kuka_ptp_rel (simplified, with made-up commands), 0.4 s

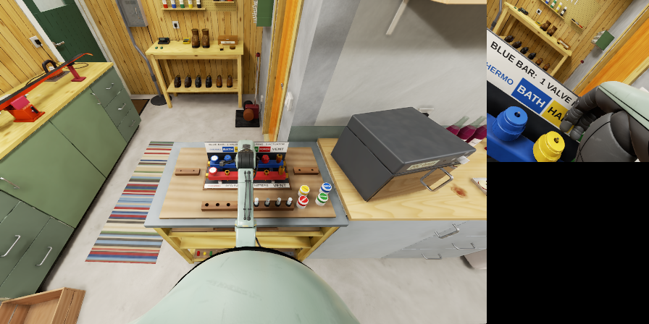R joints -7 17 104 -2 -66 2, 728 85 1001, 30 1 -95, 95 8 30, 47, tips 18 23 148, 31 89 150, 8 89 150, -13 48 77. Torso joints 703. Base. Head 7 49. Camera 107 10 1680, 65 8 -75, 12 -99 0

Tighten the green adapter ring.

PTP_REL {A1 12.12, A2 4.42, A3 -7.00, A4 28.93, A5 -5.43, A6 -31.23}
GRIP(46.5)
SET_middle({middle_x 0.0, middle_y 0.0, middle_z -1.0})
SET_ring({ring_x 0.0, ring_y -0.2, ring_z 1.0})
